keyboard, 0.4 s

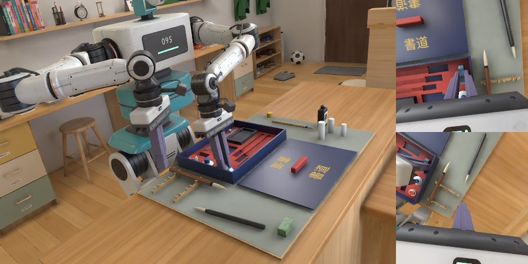R -150 410 752, 0 100 0, -31 0 -95, 0. L 11 514 879, 11 99 -10, -65 -1 -76, 15. Base. Camera 554, -6 41 91, 99 14 0

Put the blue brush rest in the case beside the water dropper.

L> a2 s3 x15
